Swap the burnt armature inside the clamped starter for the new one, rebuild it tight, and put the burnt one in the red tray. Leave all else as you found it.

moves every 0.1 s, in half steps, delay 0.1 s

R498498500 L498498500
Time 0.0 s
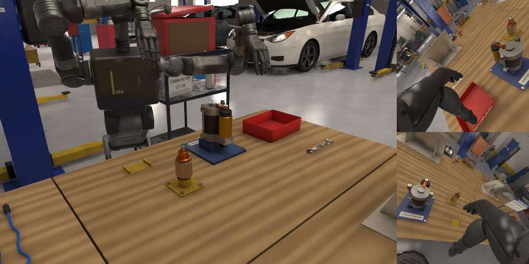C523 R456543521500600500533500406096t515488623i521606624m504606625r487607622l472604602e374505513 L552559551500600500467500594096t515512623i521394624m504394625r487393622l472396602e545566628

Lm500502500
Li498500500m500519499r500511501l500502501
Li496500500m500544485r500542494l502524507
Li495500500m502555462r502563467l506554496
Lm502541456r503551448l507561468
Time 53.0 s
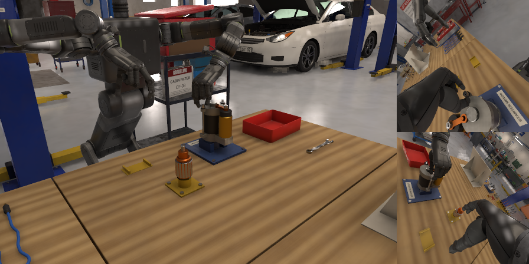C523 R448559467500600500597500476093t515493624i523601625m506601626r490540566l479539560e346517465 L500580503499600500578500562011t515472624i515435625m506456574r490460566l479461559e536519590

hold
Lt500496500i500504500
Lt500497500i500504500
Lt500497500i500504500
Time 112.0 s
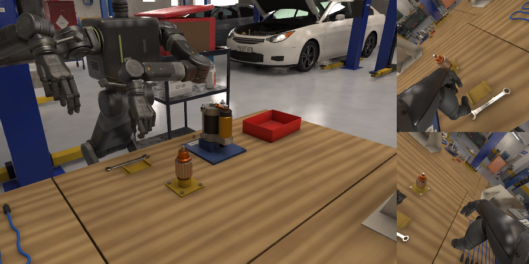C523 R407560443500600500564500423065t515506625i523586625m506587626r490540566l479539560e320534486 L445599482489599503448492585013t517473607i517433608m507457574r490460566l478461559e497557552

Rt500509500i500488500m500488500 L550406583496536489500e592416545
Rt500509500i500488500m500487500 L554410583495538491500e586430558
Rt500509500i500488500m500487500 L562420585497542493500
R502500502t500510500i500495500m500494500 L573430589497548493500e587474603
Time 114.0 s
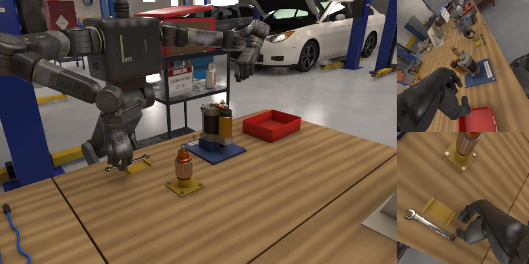C523 R430616463464581546550558436019t515530624i524563625m506563625r490540566l478539559e363527459 L543571545499600500554500584013t517473607i517433608m507457574r490460566l478461559e539539636

hold
hold
hold
L500498502
hold
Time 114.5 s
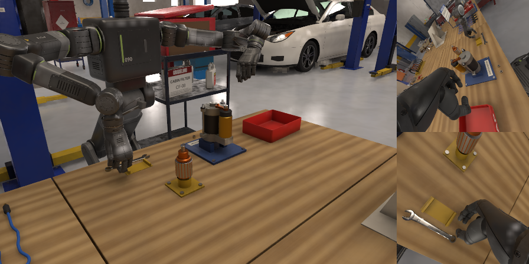C523 R430617463464582545551558436019t515530624i524563625m506563625r490540566l478539559e364528459 L543571545500600500554500584013t517473607i517433608m507457574r490460566l478461559e539539636

hold
R498496502 L498498502
L496496501
hold
hold
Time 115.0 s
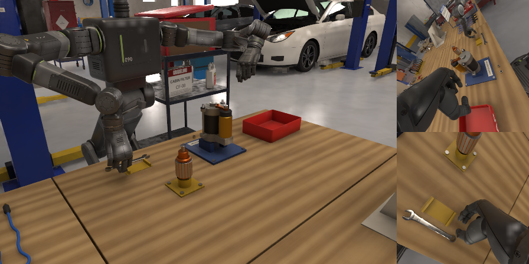C523 R430616463464582545551558436019t515530624i524563625m506563625r490540566l478539559e363528459 L543571545500600500554500584013t517473607i517433608m507457574r490460566l478461559e539539636

hold
Rt500499500i500503501
Rt500490502i499513503m500494496
Rt500476502i498528502m499482477
Rt500467500i495533499m500480461
Rt500469497i492528496m500489459
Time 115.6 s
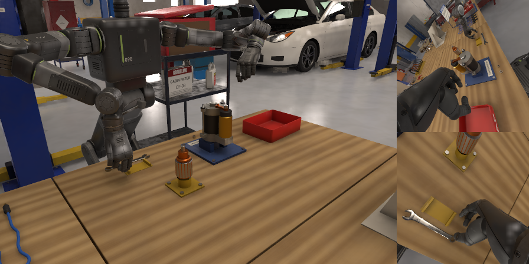C523 R430616463464582545551558436038t515514626i523584628m505549610r490540566l478539559e363528459 L543571545500600500554500584013t517473607i517433608m507457574r490460566l478461559e539539636

Rt500480496i494516496m501497476
Rt500490498m501499491
Rm500500496
Rm500501497
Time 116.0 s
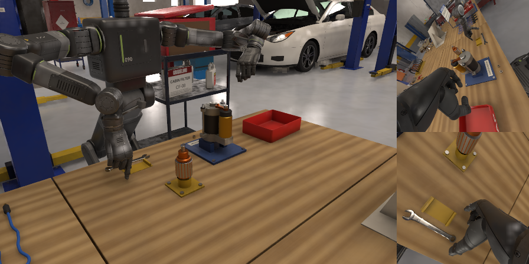C523 R430616463464582545551558436070t515488623i516604624m506542577r490540566l478539559e363528459 L543571545500600500554500584013t517473607i517433608m507457574r490460566l478461559e539539636

hold
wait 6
Rt500509501i499496501
R497496504t500515502i499490501
R498498512493500495500t500515499i499488500
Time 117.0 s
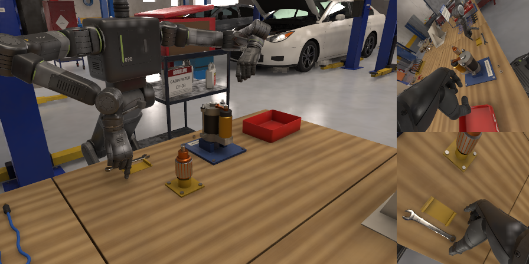C523 R430616463464582545551558436064t515493624i515600625m506543575r490540566l478539559e363528459 L543571545500600500554500584013t517473607i517433608m507457574r490460566l478461559e539539636

R500498524484500487500t500512494i500491499
R500500538477500482500t500511486i500491490
R498502548471502477500t501510484i501489483
R499506559466500472500t501509488i501490484
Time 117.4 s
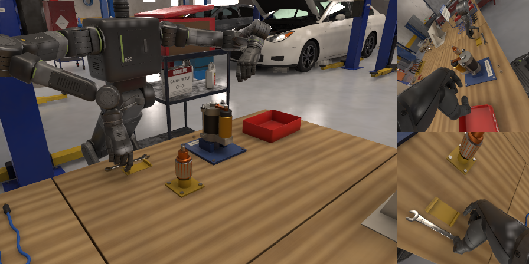C523 R431617468472590534555544429038t515511615i515584620m506543575r490540566l478539559e360528460 L543571545500600500554500584013t517473607i517433608m507457574r490460566l478461559e539539636

R500506563464500470500t501512494i501491491
R503504559466500472500t501511498i501490498
R502502549472500475500t501507500i502490500e512524498
R503502533480500483500t501505500i501495500e517518497
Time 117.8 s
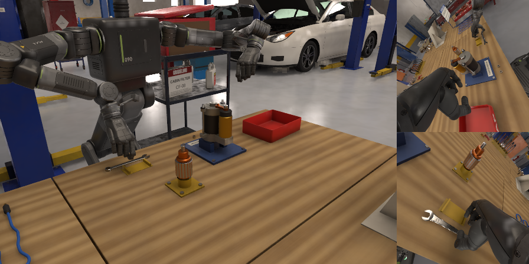C523 R432618480491599510561514422018t517524606i517571608m506543575r490540566l478539559e356533461 L543571545500600500554500584013t517473607i517433608m507457574r490460566l478461559e539539636

R503500519487500490500t500499500i500498499e511516498
R501500506495500495500t500502498i501493497m500500498r500500499l501500499e504510501
Rt500497500i500498500m500500499r500500501l501500500
Rt500501500i500500501
